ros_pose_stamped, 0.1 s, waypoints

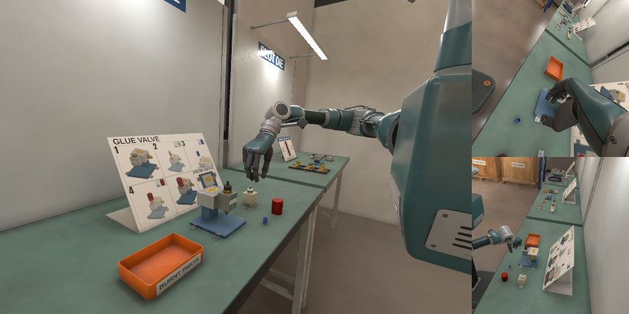R 427 -177 165, 0 0 -100, 17 99 0, 32, tips 15 24 124, 23 70 126, 6 71 125, -10 40 66, -21 39 60. Base. Camera 157 413 339, 51 -84 -18, -85 -53 5
pose: {position: {x: 0.4274, y: -0.1770, z: 0.1653}, orientation: {x: 0.085, y: 0.996, z: 0.000, w: 0.002}}
gripper: {position: 0.0321}
thumb: {thumb_x: 0.0147, thumb_y: 0.0235, thumb_z: 0.1243}
index: {index_x: 0.0234, index_y: 0.0705, index_z: 0.1255}
middle: {middle_x: 0.0059, middle_y: 0.0707, middle_z: 0.1250}
ring: {ring_x: -0.0098, ring_y: 0.0400, ring_z: 0.0661}
little: {little_x: -0.0211, little_y: 0.0387, little_z: 0.0598}
base: {forward: 0.0000, left: 0.0000, turn_left: 0.000}

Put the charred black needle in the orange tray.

pose: {position: {x: 0.4777, y: -0.1243, z: 0.1866}, orientation: {x: 0.085, y: 0.996, z: 0.000, w: 0.000}}
gripper: {position: 0.0370}
thumb: {thumb_x: 0.0147, thumb_y: 0.0209, thumb_z: 0.1243}
index: {index_x: 0.0234, index_y: 0.0730, index_z: 0.1255}
middle: {middle_x: 0.0059, middle_y: 0.0732, middle_z: 0.1250}
ring: {ring_x: -0.0099, ring_y: 0.0407, ring_z: 0.0658}
little: {little_x: -0.0207, little_y: 0.0387, little_z: 0.0598}
base: {forward: -0.0003, left: -0.0004, turn_left: 0.000}
